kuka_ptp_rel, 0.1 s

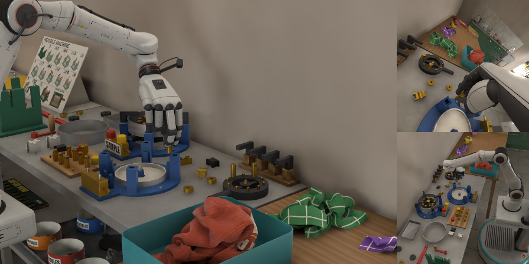R joints 0 25 90 -68 99 89, 606 -143 940, -3 -4 -100, -31 -95 5, 4, tips 22 53 176, 35 77 178, 9 78 177, -15 61 80, -31 59 72. Torso joints 437. Base. Camera -455 -1437 1513, 64 70 -31, 74 -68 -1

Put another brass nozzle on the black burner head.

PTP_REL {A1 1.97, A2 1.19, A3 -1.70, A4 0.25, A5 -2.98, A6 -2.43}
GRIP(0.0)
